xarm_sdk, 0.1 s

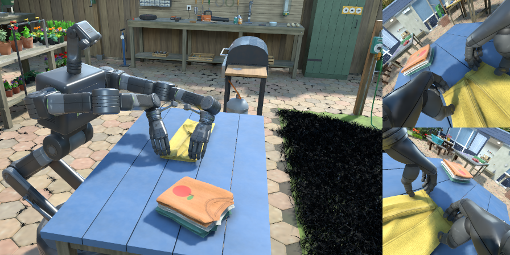R 516 3 26, 18 7 -98, 56 -82 5, 36, tips 15 22 124, 21 72 125, 4 72 125, -12 73 122, -28 74 109. L 643 20 27, -9 -4 -100, -4 100 -4, 36, tips 15 -21 125, 21 -72 125, 4 -72 126, -13 -72 121, -28 -75 109. Base. Camera 1068 -1118 708, -33 85 -42, 93 37 2
right.set_servo_cartesian([515.8, 2.9, 26.2, 177.4, -11.1, 34.8])
right.set_gripper_position(317)
right.move_thumb(15.3, 21.6, 124.3)
right.move_index(21.2, 72.4, 125.3)
right.move_middle(4.0, 72.4, 125.1)
right.move_ring(-12.4, 72.5, 121.7)
right.move_little(-27.7, 74.3, 109.4)
left.set_servo_cartesian([642.7, 19.8, 27.0, -177.7, -5.1, -178.2])
left.set_gripper_position(315)
left.move_thumb(14.8, -21.4, 124.5)
left.move_index(21.0, -72.1, 125.3)
left.move_middle(4.2, -71.9, 125.6)
left.move_ring(-12.8, -72.1, 121.3)
left.move_little(-28.0, -74.6, 109.1)
base.move(0.0, 0.0, 0.0)

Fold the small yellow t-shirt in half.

right.set_servo_cartesian([515.7, 3.3, 23.4, 177.2, -10.9, 35.1])
right.move_thumb(15.3, 21.4, 124.3)
right.move_index(21.2, 72.3, 125.3)
right.move_middle(3.9, 72.3, 124.8)
right.move_ring(-12.6, 72.1, 121.6)
right.move_little(-28.0, 74.1, 109.4)
left.set_servo_cartesian([642.3, 19.9, 24.0, -177.7, -5.1, -178.2])
left.set_gripper_position(318)
left.move_thumb(14.9, -21.1, 124.3)
left.move_index(20.9, -72.9, 125.5)
left.move_ring(-12.7, -72.0, 121.4)
left.move_little(-28.0, -74.7, 109.0)
base.move(-0.1, 0.0, 0.0)
